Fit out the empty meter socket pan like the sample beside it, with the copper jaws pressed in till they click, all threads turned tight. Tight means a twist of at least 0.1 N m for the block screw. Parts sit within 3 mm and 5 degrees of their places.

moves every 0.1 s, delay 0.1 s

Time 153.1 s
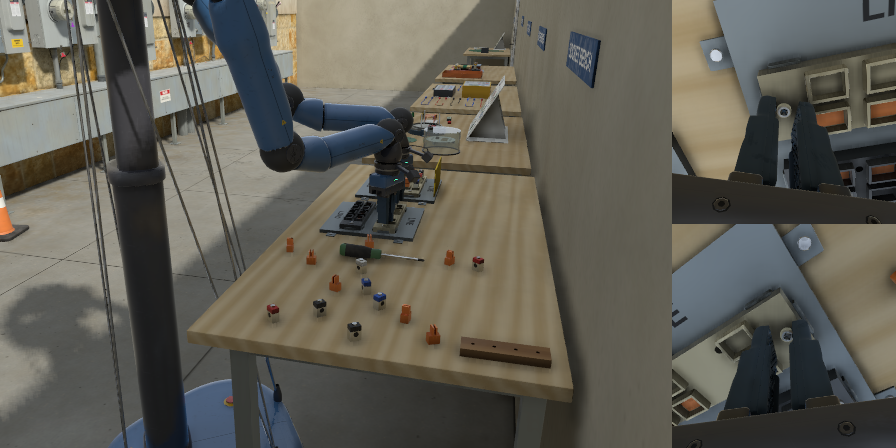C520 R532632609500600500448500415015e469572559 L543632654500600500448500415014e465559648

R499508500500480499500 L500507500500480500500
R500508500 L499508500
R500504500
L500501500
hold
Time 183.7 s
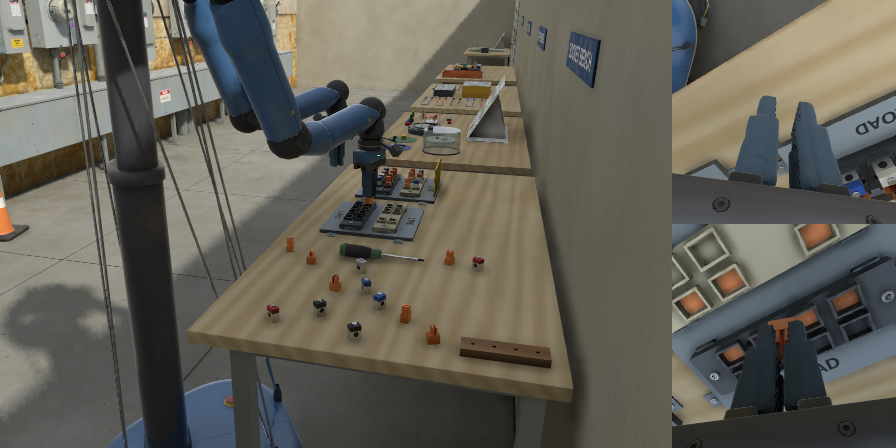C520 R522622636500600499451500413009e473567574 L500619708500600501582500557014e436571661

R502506530501484500500
R501509515501494500500
R500506505
hold
R500500499500500499500
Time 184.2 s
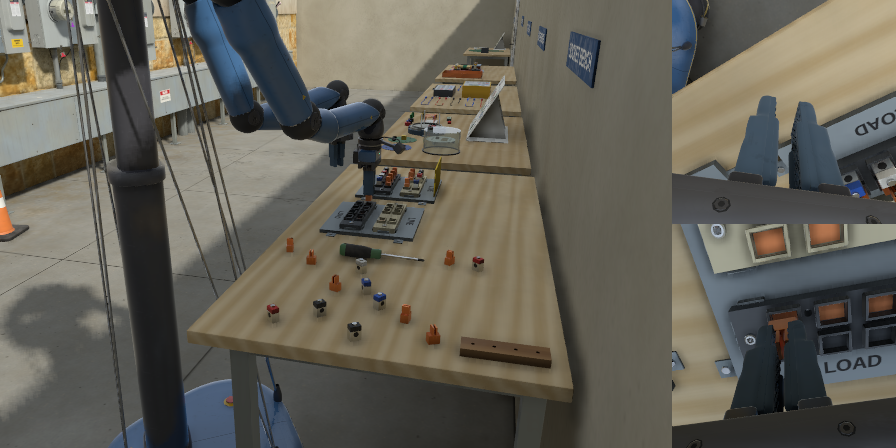C520 R523625651500600500474500403009e478560585 L500619709500600501582500557014e436571661

R500500499
R500500500500500500500
L500500500
R500504499
R499507499
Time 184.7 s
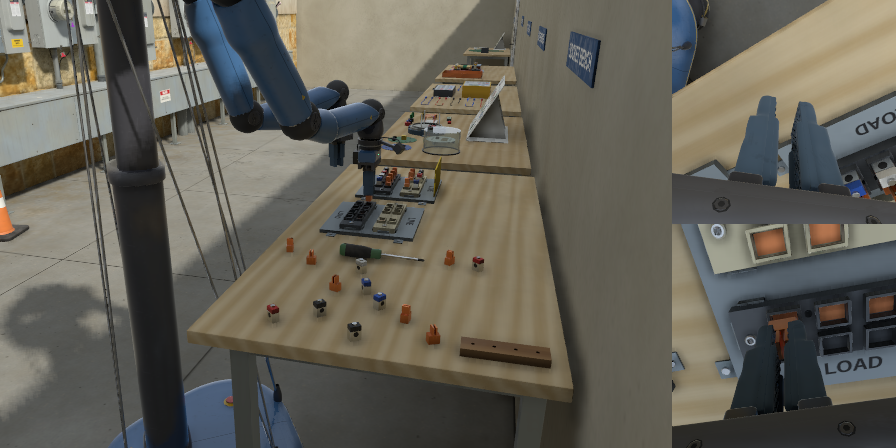C520 R523626651500600500474500403009e477560585 L500619708500600501582500557014e436571661

R499508499
R500507500
R500509500
R500512500
R500514500
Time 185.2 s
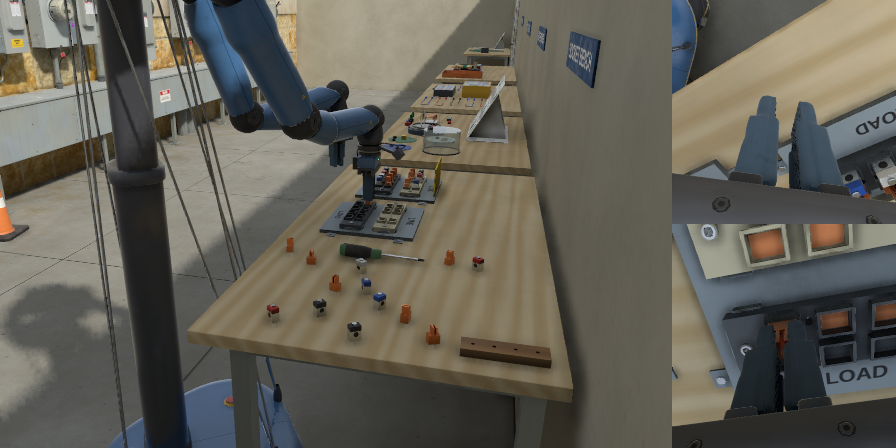C520 R523630650500600500474500403009e478559585 L500619708500600501582500557014e436571661

R500518499
R500519499
R500517499
R500508499
R500500499
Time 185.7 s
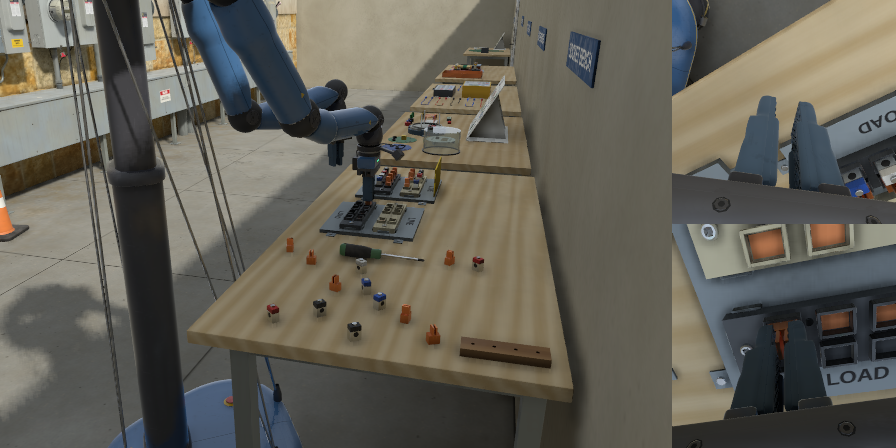C520 R523630650501600501474501403009e478559586 L499619708500600501582499557014e436571661

R500497499
hold
R500497500
hold
R500497500500500501511
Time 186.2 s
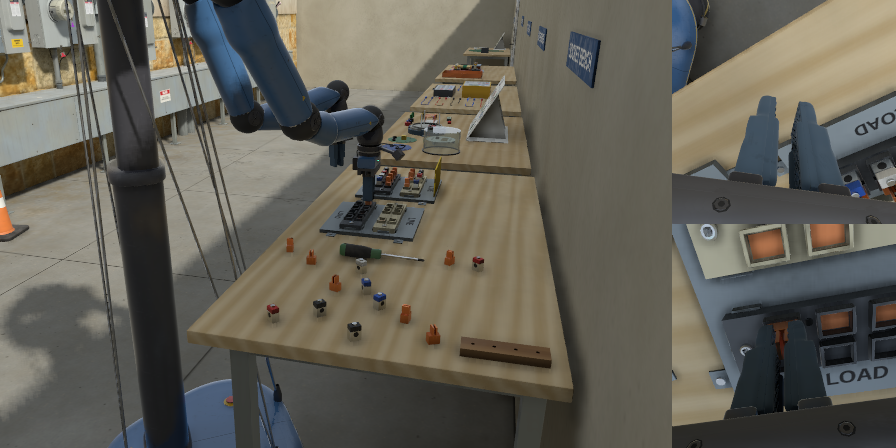C520 R523630650500600500474500403009e477560585 L500619709500600501582500557014e436571661

hold
hold
hold
R499498499
R499490499500501500500
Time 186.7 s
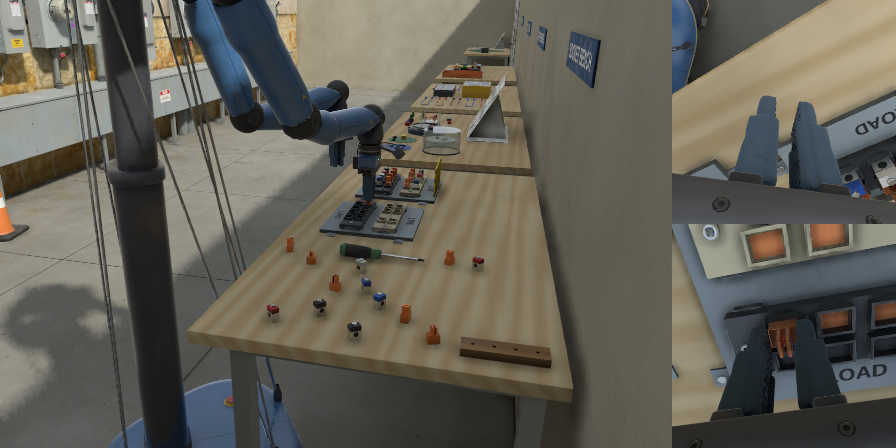C520 R523629650500600500474500403020e478560585 L500619708500600501582500557014e436571661

R498482496500502500512
R493483483500507500500
R486488467500513500500
R481493455500519500500
R479496449500523500500
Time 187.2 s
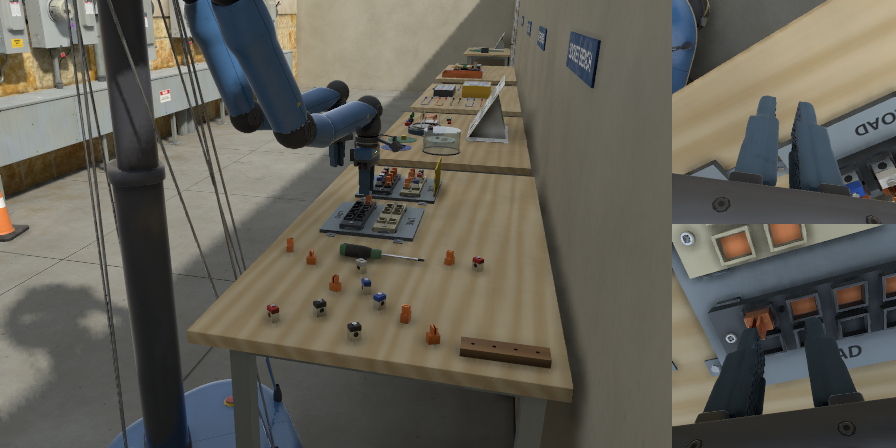C520 R520622643500600500464500407032e473565577 L500619709500600500582500557014e436571661

R478499448500524500500
R478500448499524501500
R479500448499525501500
R479500449499524500500
R478501449499524500500
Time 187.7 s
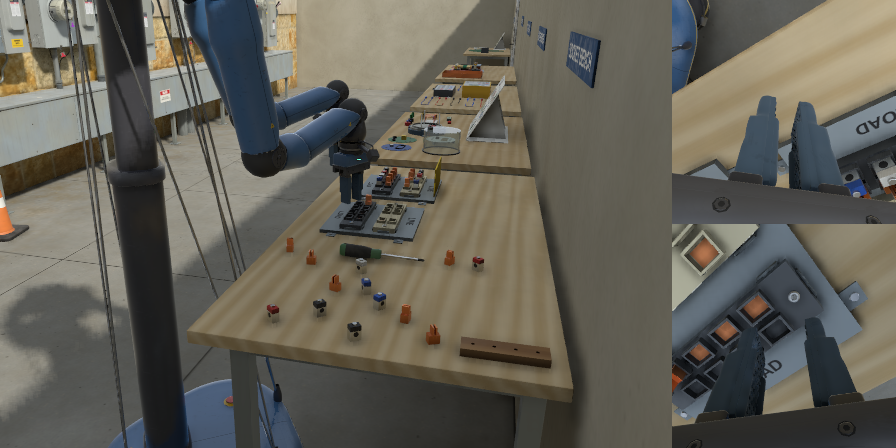C520 R508620615500600501427501431032e458575554 L500619708500600501582500557014e436571661

R478501449500524500500
R478502448500524501500
R478502449499524501500
R479503450499524500500
R479505450499524500500
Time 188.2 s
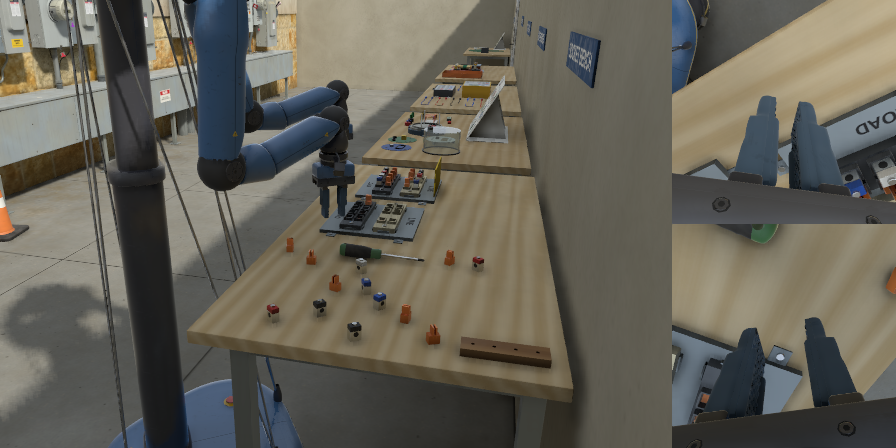C520 R496621587500600501404500471032e438575533 L500619708500600501582500557014e436571661

R479509451500523500500
R481511454500522500500
R486514466499518500500
R491515480499512500500
R496510491
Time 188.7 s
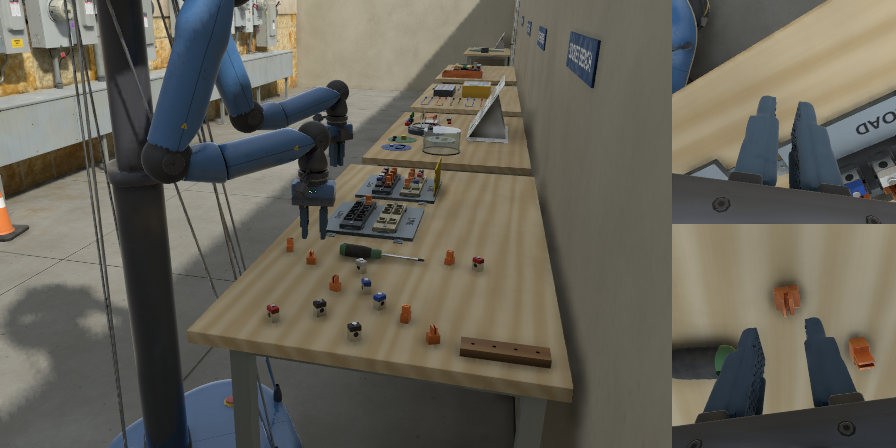C520 R486625564500600501401500510032e415568525 L500619708500600501582500557014e436571661

R500504498499501500500
hold
R500499500500500500500
hold
R499501500
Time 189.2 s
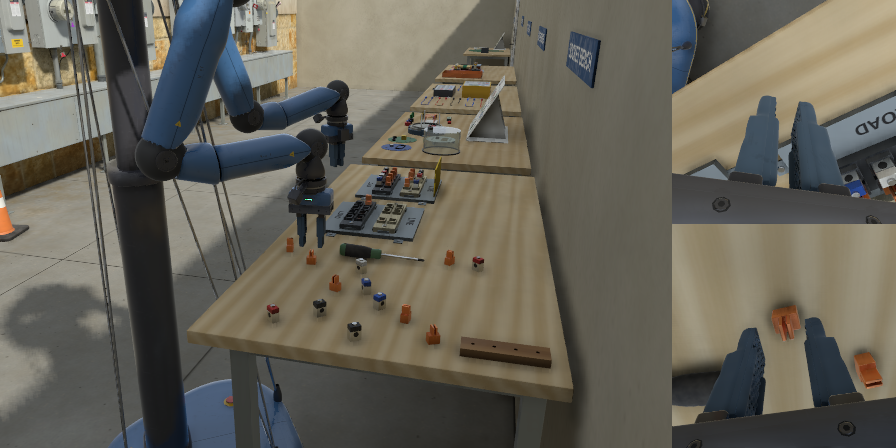C520 R485629560500600500402500518032e413567525 L500619708500600501582500557014e436571661

R500510501500497500500
R500517502500494500500
R500516502500495500500
R500511501
R499505500
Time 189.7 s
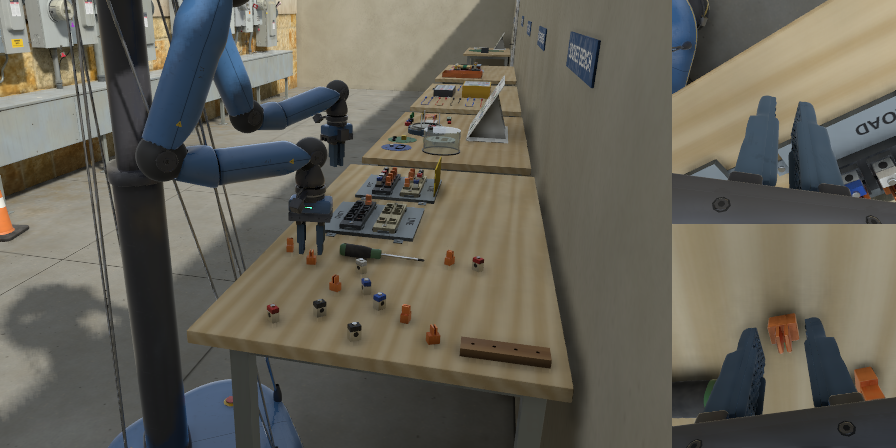C520 R484634561500600500401500512032e414568524 L500619708500600501582500557014e436571661

hold
hold
R500500500500500500468
hold
hold
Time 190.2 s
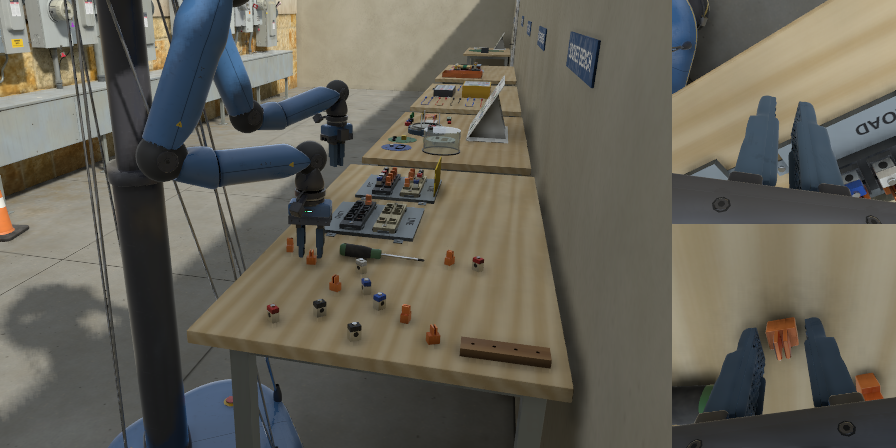C520 R484636561500600500401500512032e414568524 L500619708500600501582500557014e436571661

hold
hold
hold
hold
hold
R500488500
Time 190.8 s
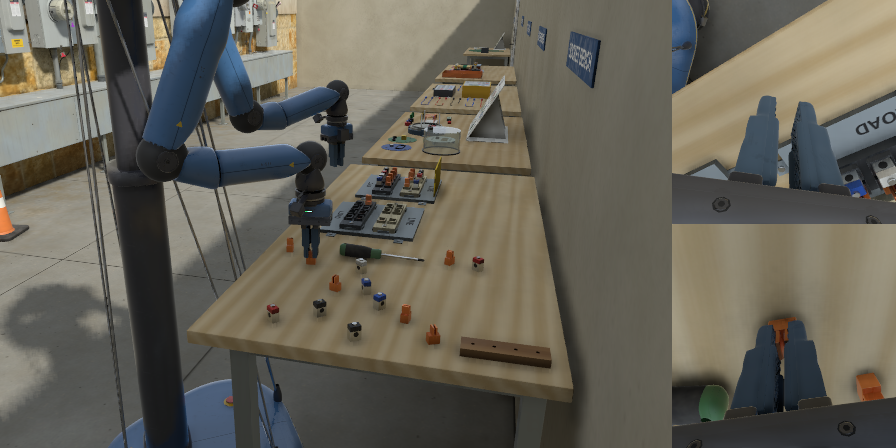C520 R484636561500600500401500512009e414568524 L500619708500600501582500557014e436571661

R502476503500502500500
R509473514500508500500
R517477527500515500500
R523483537500521500500
R526489542500525500500
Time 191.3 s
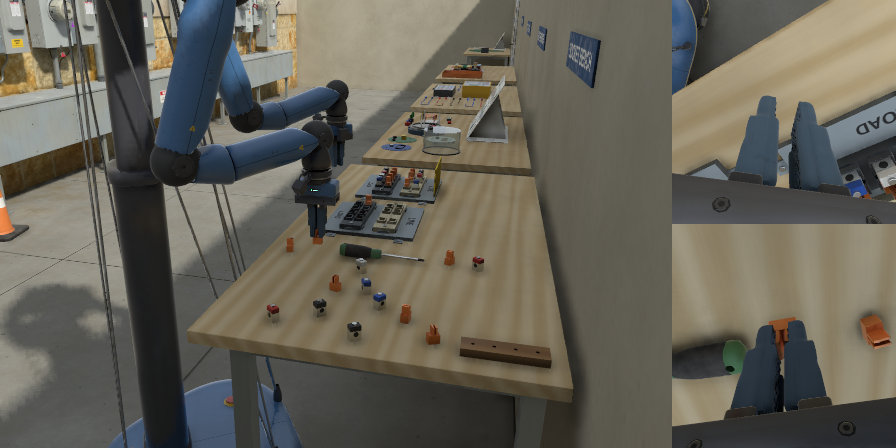C520 R489625569501600500404501528009e420570525 L500619708500600501582500557014e436571661

R527493544501526500500
R527495544501526500500
R527496543501526500500
R527497543500526500500
R526498544500526500500
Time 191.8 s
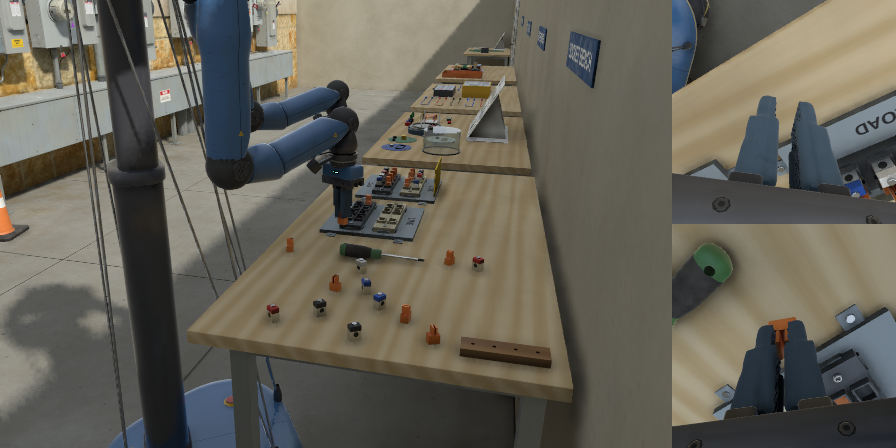C520 R504622593500600500429500570009e444576538 L500619708500600501582500557014e436571661

R527499544501526500500
R527499544501526500500
R527499543501526500500
R527500543500526500500
R527500543500526499500
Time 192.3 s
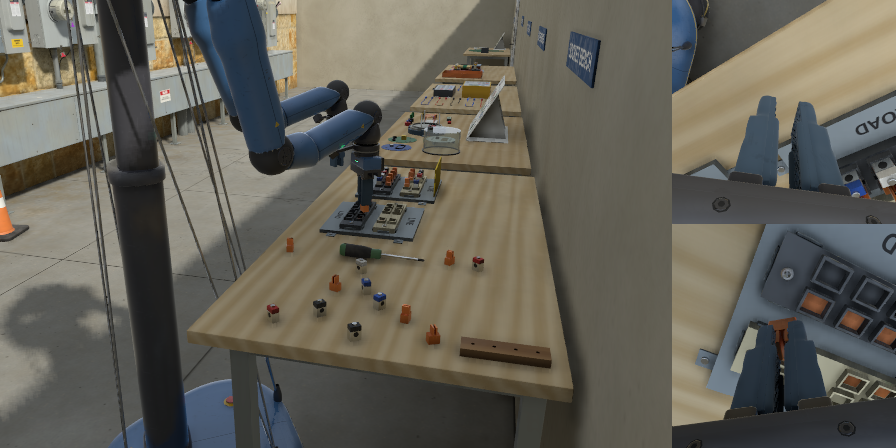C520 R520622617500600500471500596009e463573558 L500619708500600501582500557014e436571661

R526500544501526499500
R526501543501525499500
R526502541501523500500
R524503537501521500500
R516506526500513499500
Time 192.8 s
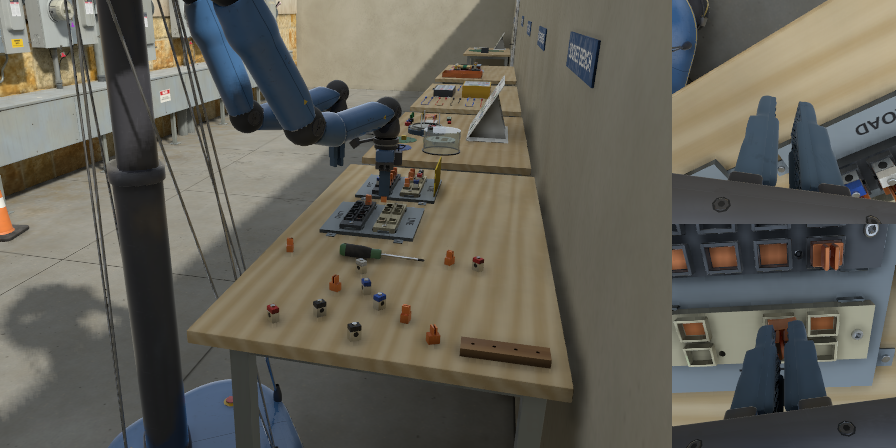C520 R534623641500600500517500599009e480562579 L500619708500600501582500557014e436571661

R509508514500505499500
R503506505
R501501501501501500500
hold
hold
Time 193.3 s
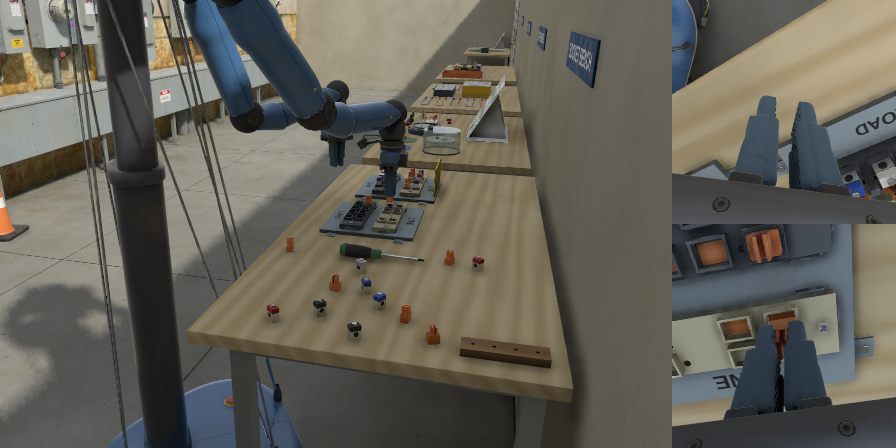C520 R538625647500600500526500597009e486555587 L500619708500600501582500557014e436571661

R499504499
R499509498
R499509498
R500507500
R500509500
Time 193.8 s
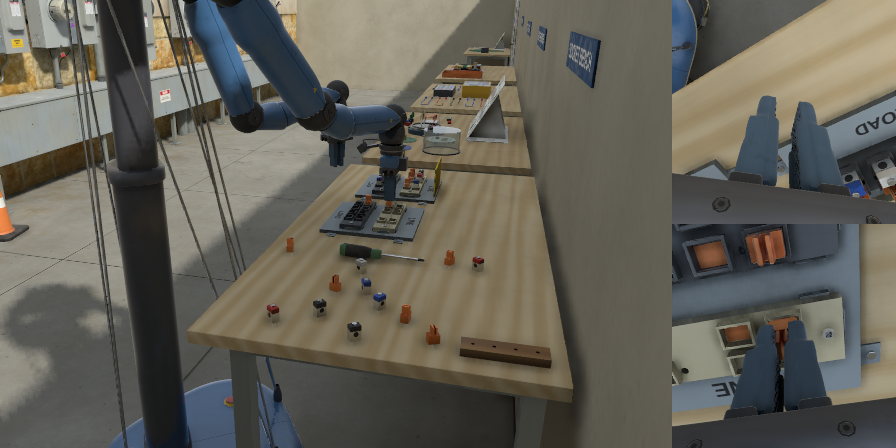C520 R538628646500600500526500597009e486555587 L500619708500600501582500557014e436571661

R500511499
R499514499
R499518499
R499518499
R499517499
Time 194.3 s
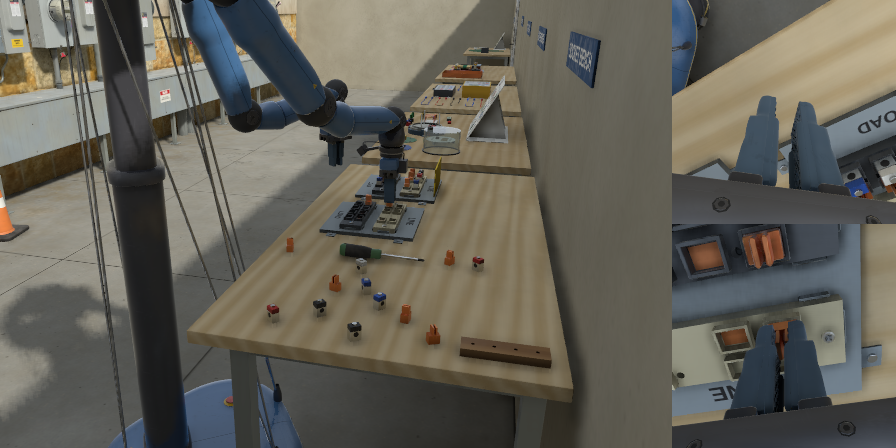C520 R538630646501600500526499597009e488553588 L499619708500600501582499557014e436571661

R499508499
R499499499
R499497499
hold
hold
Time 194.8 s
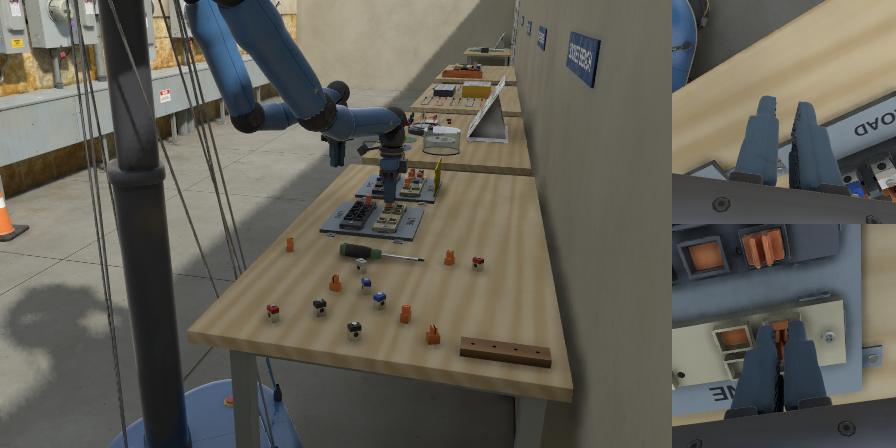C520 R538630646500600500526500597009e486555587 L500620709500600500582500557014e436571661

hold
R499497500500500500511
hold
hold
hold
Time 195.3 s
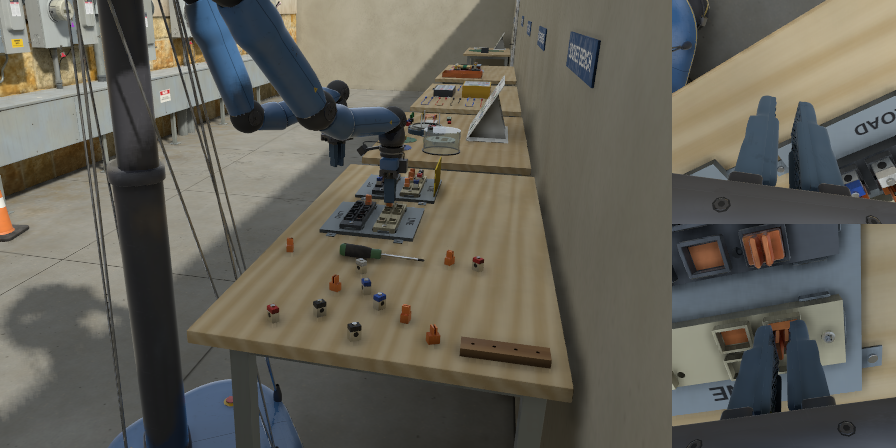C520 R538629646500600500526500597019e486554587 L500619708500600501582500557014e436571661

R499498499
R501490499
R502482497500500501512
R505483484500502501500
R509488470500504500500
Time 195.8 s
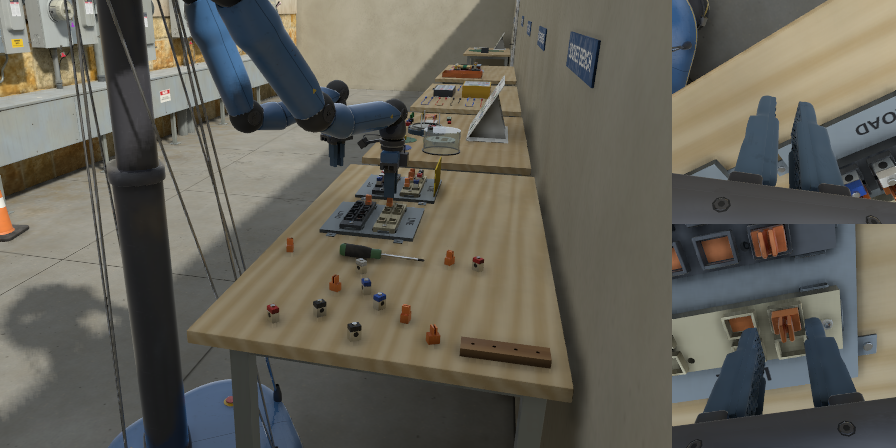C520 R538624645500600500526500596032e486555586 L500619708500600501582500557014e436571661

R513492459500505500500
R515495453500506500500
R516498450499507500500
R516499451499507500500
R516499451500506500500
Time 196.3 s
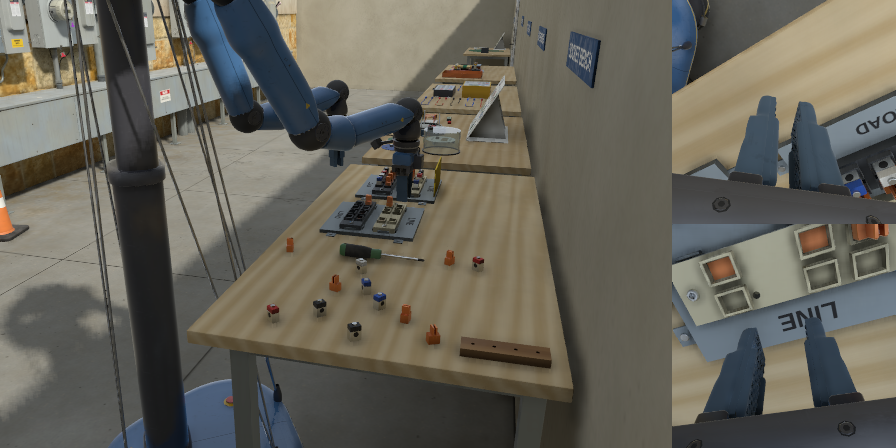C520 R546621621500600500537500593032e484563572 L500619708500600501582500557014e436571661

R516500451500506500500
R516500452499507500500
R516500451499507500500
R516501451500507500500
R515503451500507500500
